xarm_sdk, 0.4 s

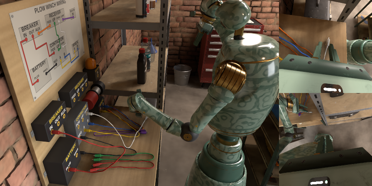R 264 -105 418, 32 12 -94, 35 -94 0, 6. L 469 151 53, 9 -63 -77, -99 -13 0, 24. Base. Camera 64 1118 794, 35 -79 -50, -92 -40 0
right.set_servo_cartesian([263.8, -105.2, 418.0, -180.0, -20.2, 20.2])
right.set_gripper_position(47)
left.set_servo_cartesian([469.4, 151.1, 52.9, -179.7, -39.7, -82.7])
left.set_gripper_position(183)
base.move(0.0, 0.0, 0.0)

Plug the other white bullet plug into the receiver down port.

right.set_servo_cartesian([264.0, -105.1, 418.0, -180.0, -20.2, 20.2])
right.set_gripper_position(62)
left.set_servo_cartesian([461.0, 142.6, 47.5, -179.8, -39.7, -87.2])
base.move(0.2, 0.1, 0.0)
